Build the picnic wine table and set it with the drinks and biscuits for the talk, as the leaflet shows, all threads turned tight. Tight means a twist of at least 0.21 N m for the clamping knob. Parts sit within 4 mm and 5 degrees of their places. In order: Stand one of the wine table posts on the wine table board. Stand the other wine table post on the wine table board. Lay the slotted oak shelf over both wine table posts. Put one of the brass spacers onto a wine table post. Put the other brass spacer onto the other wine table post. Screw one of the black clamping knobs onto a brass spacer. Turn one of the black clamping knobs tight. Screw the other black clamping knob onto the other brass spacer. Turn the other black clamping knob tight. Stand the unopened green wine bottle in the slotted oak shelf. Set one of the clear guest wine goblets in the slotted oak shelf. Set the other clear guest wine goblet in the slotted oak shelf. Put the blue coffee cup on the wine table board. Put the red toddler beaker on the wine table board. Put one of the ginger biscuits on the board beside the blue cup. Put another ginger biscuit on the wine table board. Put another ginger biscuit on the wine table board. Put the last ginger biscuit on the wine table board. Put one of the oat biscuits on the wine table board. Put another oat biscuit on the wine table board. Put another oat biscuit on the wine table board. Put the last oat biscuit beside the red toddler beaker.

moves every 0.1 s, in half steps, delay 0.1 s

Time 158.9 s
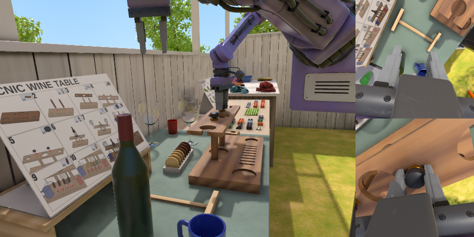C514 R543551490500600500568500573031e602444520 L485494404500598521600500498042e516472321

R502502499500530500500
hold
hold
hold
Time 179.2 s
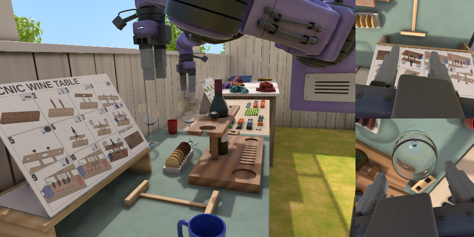C514 R509534524500600499466501594094e591462526 L485510402500600500456500410048e510481326

hold
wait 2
L499500503
hold
hold
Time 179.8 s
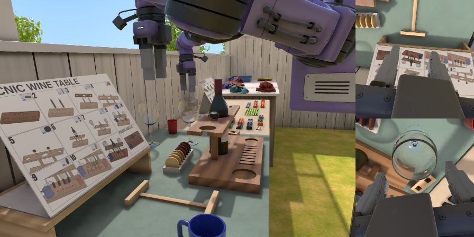C514 R509534524500600499466501594094e591462526 L484510402500600500456500410048e510481327

hold
R500522500502502499500
R500542500503502501500
R502558499
R500558500
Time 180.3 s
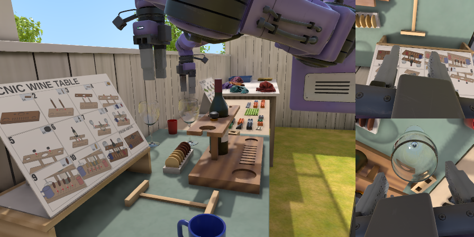C514 R509538524500600500467500594094e590463526 L484510402500600500456500410048e510481327

R500548500
R500536500
R502520499
hold
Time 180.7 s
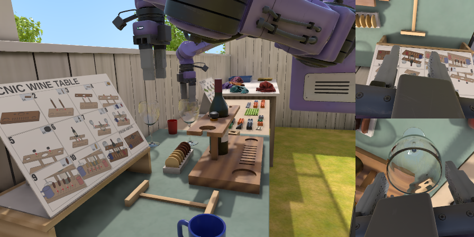C514 R509546524500600500467500594094e589466526 L484511402500600500456500410048e510481327

hold
hold
R500500500500500500496
hold
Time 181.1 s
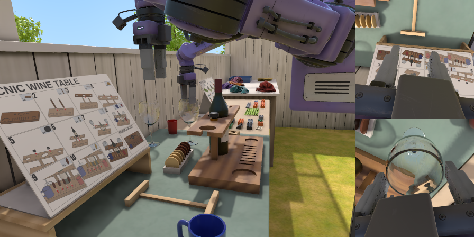C514 R509547524500600501467500594092e589466526 L484510402500600500456500410048e510481327

hold
R500500500500500500496
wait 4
R501496502
R504478503e509496504
R513456507e520484508
R534434518500502500500e542470516
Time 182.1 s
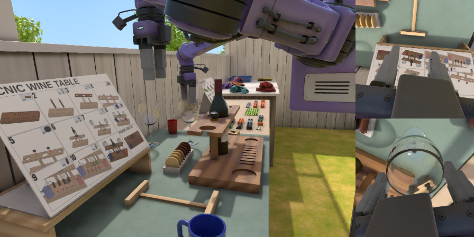C514 R509546524500600500467500594091e590466526 L484511402500600500456500410048e510481327

R559424530500502500496e565462524
R579424542e585462532
R589432548500500500496
R567454537499500498500
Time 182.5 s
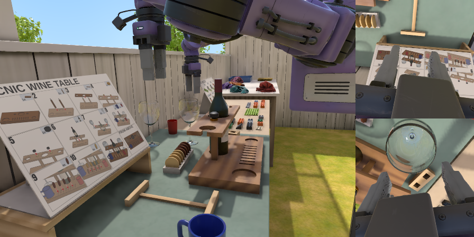C514 R519533529499600501467499595079e603459532 L484511402500600500456500410048e510481327

R538478520499500498496
L500500500
R500500500499500498496
hold
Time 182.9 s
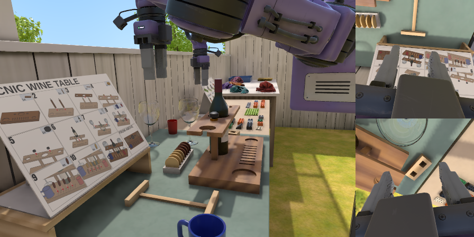C514 R526529533500600500467500595071e608458533 L485510402500600500456500410048e510481327

R500500500500500500496
hold
R503500501500500500496
hold
